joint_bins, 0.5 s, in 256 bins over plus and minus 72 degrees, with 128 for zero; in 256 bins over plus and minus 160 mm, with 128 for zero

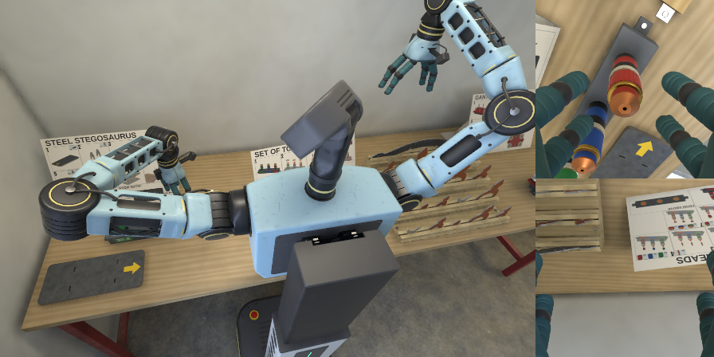R joints 7 140 24 86 144 -115 -73, 328 -341 532, 0 0 -100, 0 100 0, 112, tips 19 -66 131, 19 66 131, -19 66 131, -19 -66 131. L joints 21 112 -23 133 -75 76 -117, 329 360 194, 0 0 -100, -86 -51 0, 50, tips 19 34 131, 19 -33 131, -19 -33 131, -19 33 131. Torso joints 777. Base. Camera -313 217 922, 66 -17 -74, -20 -98 5

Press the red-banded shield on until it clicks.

128 128 128 128 128 128 128 255 128 128 128 128 128 128 128 128 128 128 128 128 149 138 141 124 155 152 122 160 128 130 128 128 127 128 128 127 128 128 129 128 128 128 128 128
